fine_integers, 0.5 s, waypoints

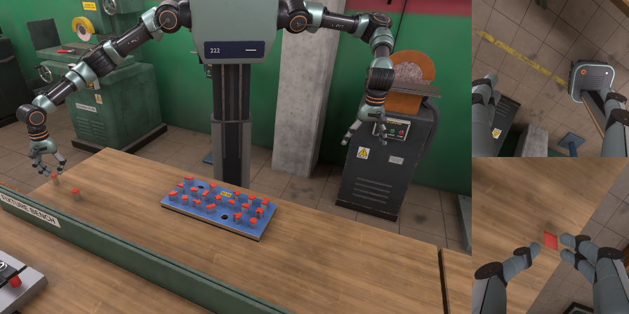R 299 -718 60, 0 0 -100, 0 -100 0, 24, tips 0 -21 146, 12 20 147, -12 20 147. L 368 465 191, 0 0 -100, 0 -100 0, 126, tips 0 75 145, 12 -74 147, -12 -74 147. Base. Camera 1308 -81 730, -85 6 -53, 7 100 0
29928,-71776,5992,31415,45,-55,2447,0,-2140,14561,1151,2015,14670,-1152,2019,14654,36839,46494,19078,31412,-2,-38,12610,0,7514,14545,1151,-7407,14654,-1152,-7407,14654,0,0,0

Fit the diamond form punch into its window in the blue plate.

29976,-71719,4065,31431,41,-63,0,0,-1375,14567,1152,1362,14633,-1152,1219,14660,36845,46494,19074,31396,-2,-42,12610,0,7516,14544,1152,-7410,14652,-1152,-7410,14652,2,16,-4
